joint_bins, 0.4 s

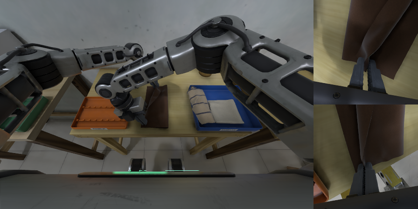R joints 90 -16 -115 79 105 -90 94, 302 57 27, -14 -42 -90, -1 -91 42, 2. L joints 78 20 -94 71 -81 59 -134, 518 4 28, 0 -43 -90, 0 90 -43, 9. Torso joints 335. Base. Head 0 56. Camera 111 0 445, 56 0 -83, 0 -100 0

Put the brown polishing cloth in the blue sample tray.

128 128 128 128 128 128 128 92 128 129 128 129 128 128 128 89 128 128 128 128 128 128
